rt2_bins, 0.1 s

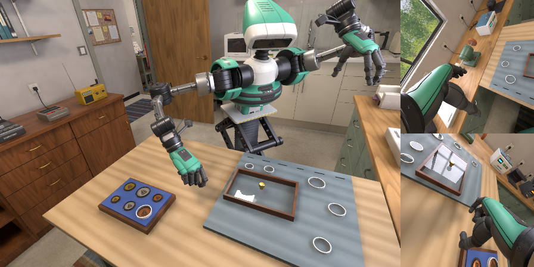R 396 -524 71, -3 -5 -100, 89 44 -4, 36, tips 15 12 112, 15 82 113, 7 44 74, -10 40 66, -21 39 59. L 493 27 363, 0 0 -100, -100 0 0, 96, tips 15 12 123, 21 -106 124, 4 -106 125, -13 -107 122, -28 -104 102. Base. Camera 905 -671 564, -81 31 -49, 39 92 -8

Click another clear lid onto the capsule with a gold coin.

0 127 145 127 129 128 137 159 128 128 128 128 128 128 128 128 128 128 128 128 128 128 128 128 128 128 128 128 128 0 128 128 128 128 128 128 128 128 128 128 128 128 128 128 128 128 128 128
